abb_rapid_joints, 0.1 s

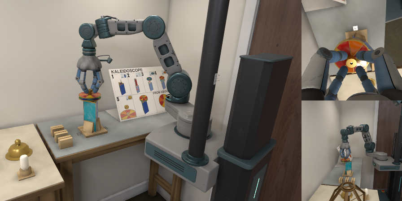R joints 25 -64 21 83 -1 75 -77, 530 199 211, 0 1 -100, -46 89 0, 35, tips 0 -27 158, 28 0 158, 0 27 157, -27 0 157. Torso joints 547. Base. Camera -386 740 518, 65 -69 -32, -71 -70 7
MoveAbsJ [24.6,-64.3,21.4,83.1,-0.8,75.3,-77.0], vmax, fine, tool0;
g_MoveTo 35.0;
Set_thumb [0.0,-27.0,157.7];
Set_index [27.5,0.0,157.8];
Set_middle [0.0,27.1,157.3];
Set_ring [-26.7,0.0,157.0];
Set_torso [546.8];
Set_base [0.0,0.0,0.0];

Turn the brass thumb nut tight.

g_MoveTo 32.5;
Set_thumb [0.0,-23.9,157.7];
Set_index [22.0,0.0,157.8];
Set_middle [0.0,21.6,157.7];
Set_ring [-21.8,0.0,157.5];
Set_base [-0.1,0.0,0.0];
